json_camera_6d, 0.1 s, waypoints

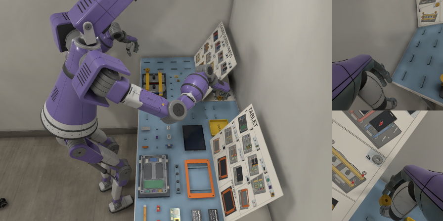R 289 -71 1471, 1 67 74, 100 -3 2, 21, tips 14 29 124, 23 65 125, 6 64 125, -10 42 56. L -205 -358 1675, 0 67 74, -56 61 -56, 33, tips 15 -23 124, 24 -71 125, 6 -71 125, -10 -40 66. Base. Camera 1112, 0 -68 -74
{"right": {"position": [0.289, -0.071, 1.471], "rotation": [-0.036, -0.738, 0.674, 0.999, -0.034, 0.016], "gripper": 0.021, "thumb": [0.014, 0.029, 0.124], "index": [0.023, 0.065, 0.125], "middle": [0.006, 0.064, 0.125], "ring": [-0.010, 0.042, 0.056]}, "left": {"position": [-0.205, -0.358, 1.675], "rotation": [0.826, 0.419, -0.377, -0.564, 0.608, -0.559], "gripper": 0.033, "thumb": [0.015, -0.023, 0.124], "index": [0.024, -0.071, 0.125], "middle": [0.006, -0.071, 0.125], "ring": [-0.010, -0.040, 0.066]}, "base": [0.000, 0.000, 0.000]}

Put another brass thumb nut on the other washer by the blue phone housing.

{"right": {"position": [0.189, -0.072, 1.471], "rotation": [-0.045, -0.734, 0.677, 0.999, -0.034, 0.030], "gripper": 0.007, "thumb": [0.015, 0.038, 0.121], "index": [0.022, 0.059, 0.123], "middle": [0.006, 0.061, 0.123], "ring": [-0.010, 0.042, 0.056]}, "left": {"position": [-0.206, -0.358, 1.676], "rotation": [0.826, 0.419, -0.377, -0.564, 0.608, -0.559], "gripper": 0.033, "thumb": [0.015, -0.022, 0.124], "index": [0.024, -0.071, 0.125], "middle": [0.005, -0.071, 0.125], "ring": [-0.010, -0.040, 0.066]}, "base": [0.000, 0.000, 0.001]}
